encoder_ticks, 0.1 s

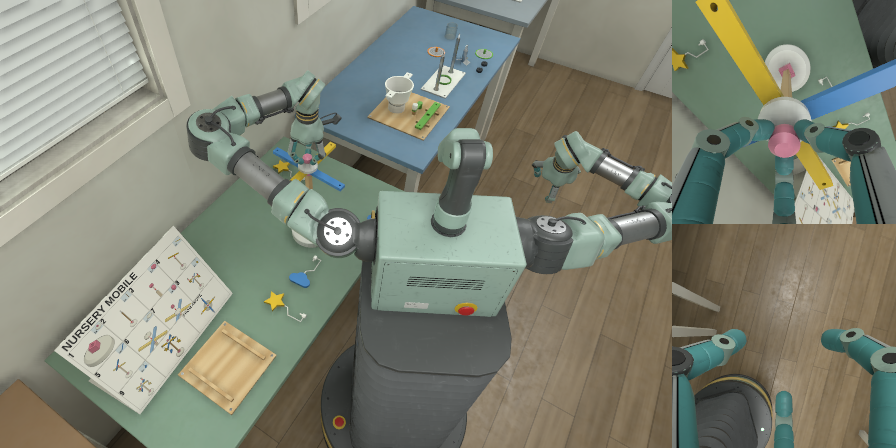R joints 75 75 -76 127 -150 105 -28, 449 -406 278, 38 -18 -91, -66 -74 -13, 77, tips 0 -46 146, 40 23 146, -41 24 147. L joints 121 60 -114 115 -111 107 -102, 426 328 359, 1 4 -100, -50 -86 -4, 21, tips 0 19 146, 16 -9 146, -17 -9 146. Torso joints 406. Base. Camera -543 187 1298, 61 4 -79, 6 -100 0
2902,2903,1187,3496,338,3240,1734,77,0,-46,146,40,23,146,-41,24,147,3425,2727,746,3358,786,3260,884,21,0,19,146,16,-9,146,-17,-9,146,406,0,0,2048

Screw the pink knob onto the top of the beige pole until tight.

2902,2903,1187,3496,338,3240,1734,78,0,-47,146,40,23,146,-41,24,147,3447,2719,715,3359,800,3238,524,7,0,5,140,-2,1,136,2,1,136,406,0,0,2048
